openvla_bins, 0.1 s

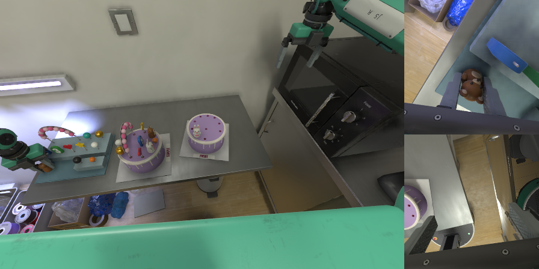R 337 -260 560, -1 61 79, 100 -5 5, 110. L -669 143 657, 0 61 79, 84 -43 34, 31. Base. Camera 633, 0 -61 -79

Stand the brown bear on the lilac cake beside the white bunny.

128 128 128 128 128 128 255 128 123 122 128 128 128 64 128 128 128
